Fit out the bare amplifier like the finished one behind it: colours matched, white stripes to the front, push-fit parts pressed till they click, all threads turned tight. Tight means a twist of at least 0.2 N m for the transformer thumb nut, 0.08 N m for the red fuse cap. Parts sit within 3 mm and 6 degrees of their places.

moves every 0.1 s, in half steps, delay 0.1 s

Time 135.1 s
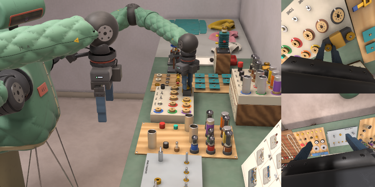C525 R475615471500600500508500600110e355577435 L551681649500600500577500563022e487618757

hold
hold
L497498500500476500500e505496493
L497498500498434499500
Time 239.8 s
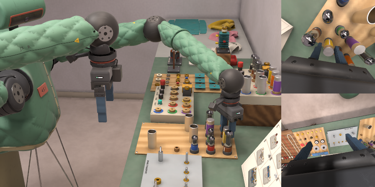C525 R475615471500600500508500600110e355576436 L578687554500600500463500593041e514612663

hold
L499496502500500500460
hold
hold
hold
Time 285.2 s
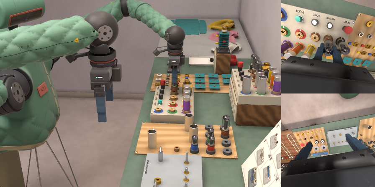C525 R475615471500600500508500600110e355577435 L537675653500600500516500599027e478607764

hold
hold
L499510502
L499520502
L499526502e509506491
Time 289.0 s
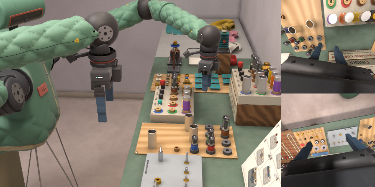C525 R476615471500600500508500600110e355576436 L567660594499600500544500590040e508600703

L546516405501514498500
L544526408498512499500
L540532420498510499500
L527536445498508499500e512532418
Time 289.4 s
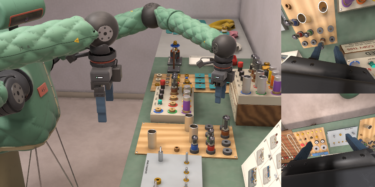C525 R476615471500600500508500600110e355576436 L577665574499600500552500585040e513606681

L513532475e508524451
L505520496500502497500
L499512502
hold
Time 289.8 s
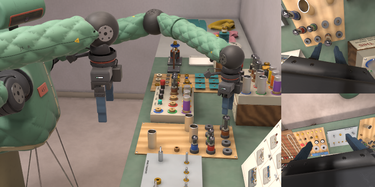C525 R475615471500600500508500600110e355576436 L580671568500600500555500584040e513608676

hold
L499498502
hold
L498500503
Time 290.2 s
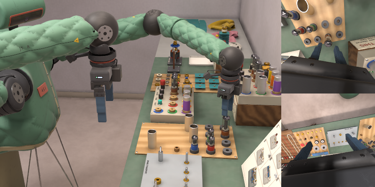C525 R475615471500600500508500600110e355576436 L580672568500600500555500583040e513608676

L498514503
L495532504
L496546502
L498548503
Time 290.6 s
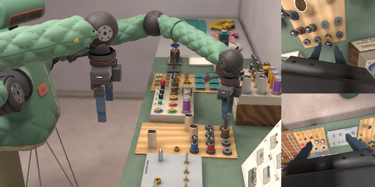C525 R475615471500600500508500600110e355576436 L580676568500600500555500584040e514611677

L498538503
L498522503
L497506500
L497500500
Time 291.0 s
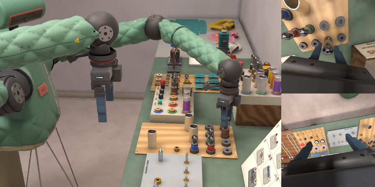C525 R476615471500600500508500600110e355576436 L580684568500600500555500584040e515614677

hold
hold
L498496503500500500460
hold
hold
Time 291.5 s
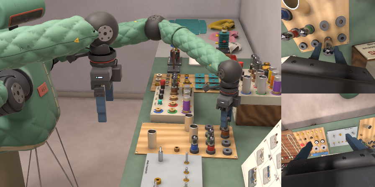C525 R476615471500600500508500600110e355576436 L580684568500600500555500584034e515615677

L499496502
L499492502
L499466502
L495438507
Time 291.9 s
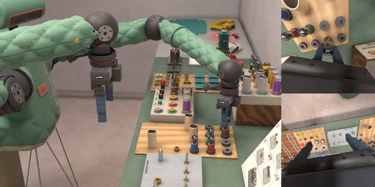C525 R476615471500600500508500600110e355576436 L580683568500600500555500584027e515614677

L484416523498496499500
L471414543500492500500e488458533
L462420566500488500500e485458558
L451436578499486502500e483462572
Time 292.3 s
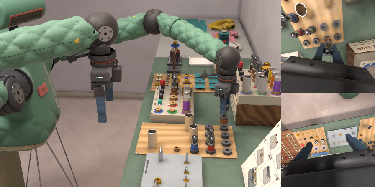C525 R475615471500600500508500600110e355576436 L576668574500600500552500585027e512604686

L447450588499486502500
L445456591500486500500
L442464594502484501500
L440466595500484503500
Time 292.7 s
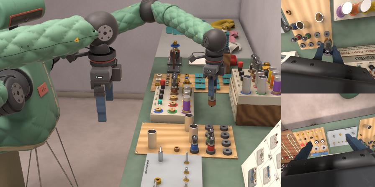C525 R475615471500600500508500600110e355576436 L565658591501600500543500590027e506597707

L441472593500484503500e468484586
L441474596500482500500
L440478597500482500500
L440484597499484502500
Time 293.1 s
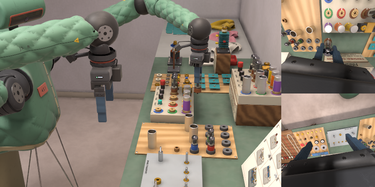C525 R475615471500600500508500600110e355577435 L553653610501600500532500595027e497593727

L440494597500484503500e458502586
L442504594502484501500e456504582
L443520590502484501500e457512577
L448542583500486500500
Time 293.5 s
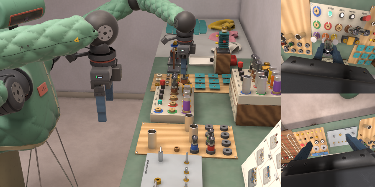C525 R475615471500600500508500600110e355577435 L542652629501600500521500598027e487594746

L464562560500490500500
L478578538
L490568515500498503500e508530506
L497548505
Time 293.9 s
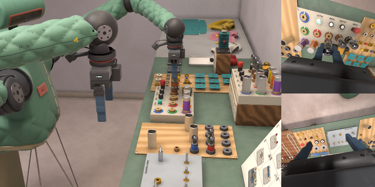C525 R475615471500600500508500600110e355577435 L535666639500600500515500599027e484601754

L499524502
L497512500
hold
L498500503
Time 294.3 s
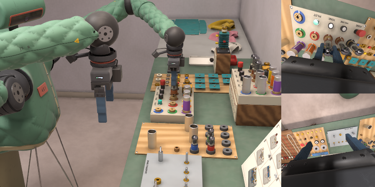C525 R476615471500600500508500600110e355577435 L535671639499600500515500599027e484603755

hold
hold
L497498500
L496500502
